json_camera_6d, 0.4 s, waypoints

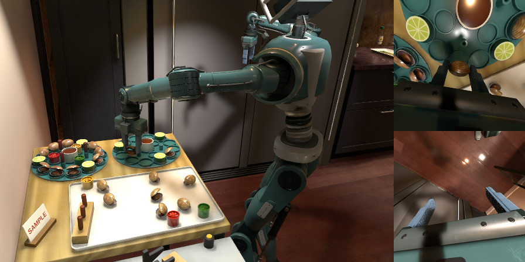R 269 -378 1810, -4 90 42, -41 37 -83, 110. L -240 64 1275, -4 91 41, 91 20 -36, 44. Base. Camera 671, 4 -90 -42
{"right": {"position": [0.269, -0.378, 1.810], "rotation": [0.909, 0.212, -0.358, -0.413, 0.370, -0.832], "gripper": 0.110}, "left": {"position": [-0.240, 0.064, 1.275], "rotation": [0.413, -0.363, 0.835, 0.910, 0.205, -0.361], "gripper": 0.044}, "base": [0.000, 0.000, 0.000]}

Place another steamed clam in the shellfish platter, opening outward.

{"right": {"position": [0.269, -0.378, 1.810], "rotation": [0.910, 0.212, -0.357, -0.413, 0.370, -0.832], "gripper": 0.110}, "left": {"position": [-0.241, 0.085, 1.283], "rotation": [0.420, -0.362, 0.832, 0.907, 0.209, -0.367], "gripper": 0.039}, "base": [0.000, 0.000, 0.000]}
